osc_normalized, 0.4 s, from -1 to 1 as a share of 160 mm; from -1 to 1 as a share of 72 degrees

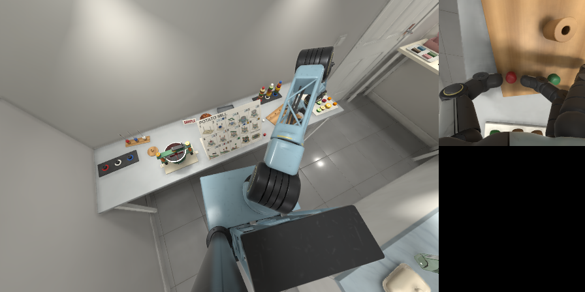R 593 -591 16, 3 1 -100, 95 32 3, 31, tips 0 -28 158, 30 125 157, 0 26 160, -30 125 157. Base. Camera 2 189 983, 44 -10 -89, -22 -97 0

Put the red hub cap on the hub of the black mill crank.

[0.000, 0.000, 0.000, 0.000, 0.000, 0.000, 0.78, 0.000, 0.024, -0.003, 0.000, 0.000, 0.000, 0.000, -0.035, -0.003, 0.000, -0.012, 0.008, 0.000, 0.000, 0.000]
